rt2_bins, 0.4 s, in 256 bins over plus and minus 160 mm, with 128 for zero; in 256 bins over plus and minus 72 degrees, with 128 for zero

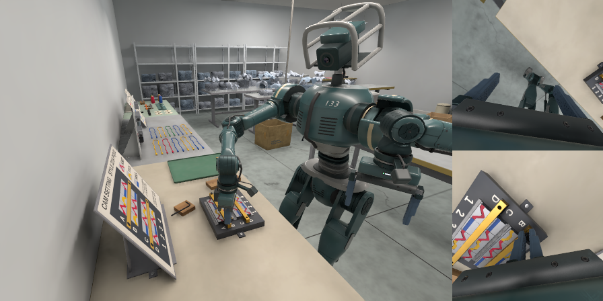R 520 16 58, 0 0 -100, 64 77 0, 9. L 297 349 232, 0 0 -100, 39 -92 0, 110. Base. Camera 839 556 574, -46 -80 -38, -86 50 0

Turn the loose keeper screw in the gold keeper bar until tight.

0 128 129 128 128 129 37 255 128 128 128 128 128 128 0 128 128 128
